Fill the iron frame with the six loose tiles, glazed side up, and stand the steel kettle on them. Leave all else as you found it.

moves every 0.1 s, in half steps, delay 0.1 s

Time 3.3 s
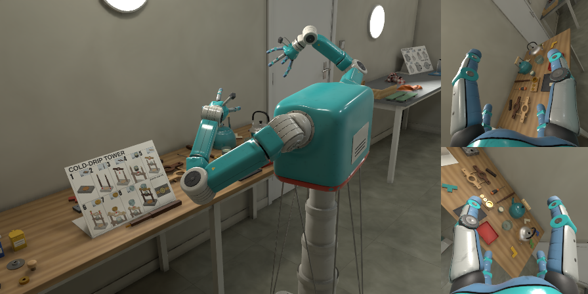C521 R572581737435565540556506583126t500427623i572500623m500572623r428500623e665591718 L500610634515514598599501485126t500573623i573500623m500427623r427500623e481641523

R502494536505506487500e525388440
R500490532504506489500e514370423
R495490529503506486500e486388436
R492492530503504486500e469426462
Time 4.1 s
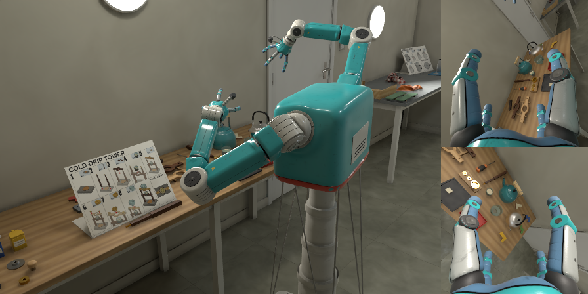C521 R570580751452574547561489578126t500427623i572500623m500572623r428500623e662554699 L500610634515514598599501485126t500573623i573500623m500427623r427500623e481641523

hold
hold
B501500503
B504500509
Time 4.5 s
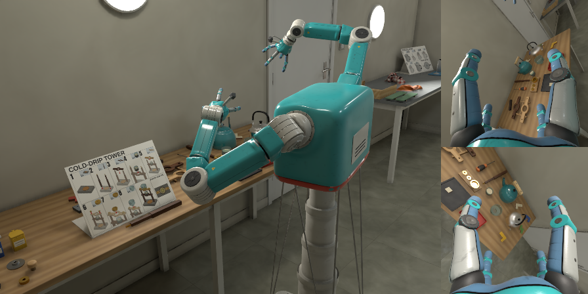C521 R570580751453574547561489578126t500427623i572500623m500572623r428500623e662554699 L500610634515514598599501485126t500573623i573500623m500427623r427500623e481641523

B507500518
L500498500 B509501527
R498498499 B512501533
B515502538
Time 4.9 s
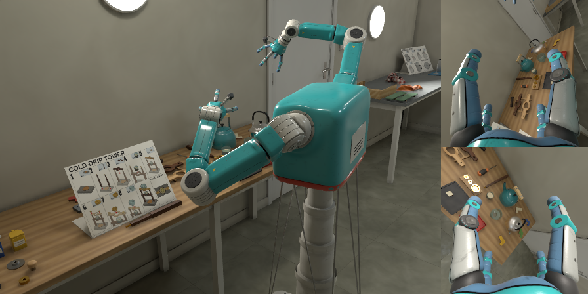C521 R561580751450574545558489581126t500427623i572500623m500572623r428500623e654554704 L496610632510514598599501490126t500573623i573500623m500427623r427500623e482641520

B518503543
R498498499 L498498499 B521504548
B523505550
B524507551
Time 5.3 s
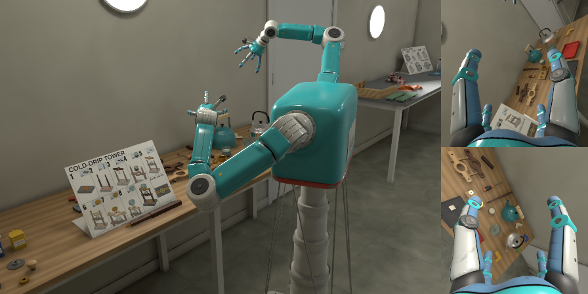C521 R530580749444574537545489589126t500427623i572500623m500572623r428500623e630554716 L485609621495514599600501504126t500573623i573500623m500427623r427500623e487641508

L501498498 B526508551
B528510550
R497498498 B530511553
B532513557
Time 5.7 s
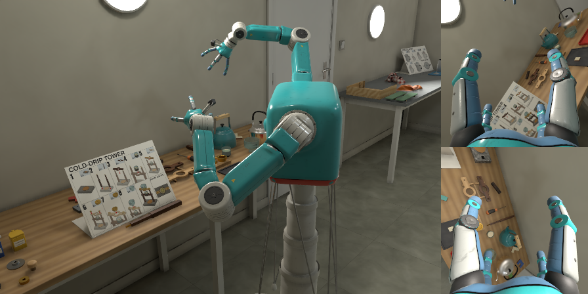C521 R488580739438574525525489596126t500427623i572500623m500572623r428500623e593554728 L470609604475514596597501525126t500573623i573500623m500427623r427500623e496641494

B534515560
B535516562
B535517563
L501498498 B535519563
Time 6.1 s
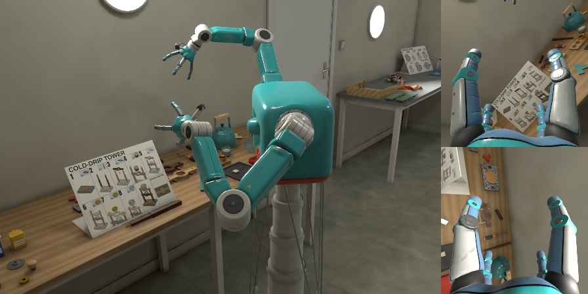C521 R443580717434574509502489599126t500427623i572500623m500572623r428500623e547554730 L457610582453514587588501547126t500573623i573500623m500427623r427500623e509641481

B534521562
B533523561
R501496498 B533525559
B532527557
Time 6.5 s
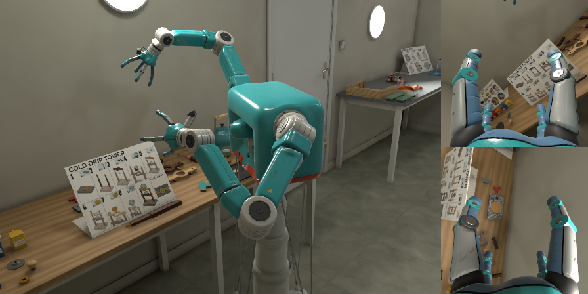C521 R402580684433574493478489597126t500427623i572500623m500572623r428500623e500554723 L449610556433514573574501567126t500573623i573500623m500427623r427500623e524641471

B530529554
B528530550
B526532546
B524534541
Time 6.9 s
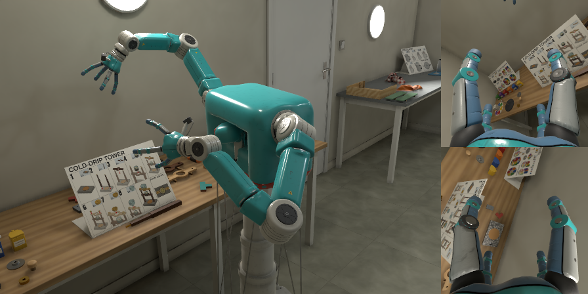C521 R372580646437574478457489589126t500427623i572500623m500572623r428500623e459554705 L447610532419514556557501582126t500573623i573500623m500427623r427500623e538641466

R502498501 B521536535
B518537530
B516539523
R503496502 B513540516
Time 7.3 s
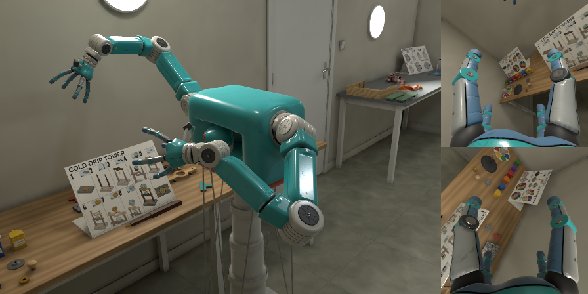C521 R355580612442574467442489580126t500427623i572500623m500572623r428500623e430554686 L448610513410514541542501591126t500573623i573500623m500427623r427500623e550641464

B510541510
R502498504 B507543503
L502496504 B504544496
B501545488
